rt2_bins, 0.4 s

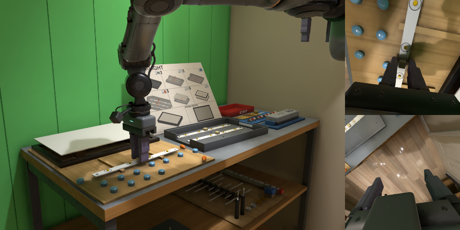R 318 -55 369, 0 0 -100, 0 -100 0, 94. L 290 569 33, 0 0 -100, 90 43 0, 25. Base. Camera -516 736 342, 93 -31 -22, -31 -95 0

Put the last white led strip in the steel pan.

0 128 128 128 128 128 128 0 128 128 129 128 128 128 255 128 128 128
